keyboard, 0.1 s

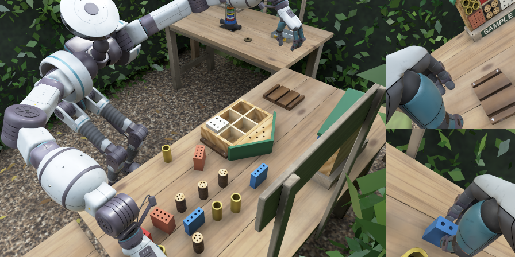R -149 870 321, 0 100 0, 64 0 -77, 22, tips 22 35 153, 30 77 155, 5 78 154. L 409 696 1321, 1 100 0, -68 0 73, 51, tips 21 -23 153, 30 -94 155, 6 -93 154. Camera 940, -5 68 73, 100 7 0

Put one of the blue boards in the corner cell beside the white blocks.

R> x1 middle 0 -2 0
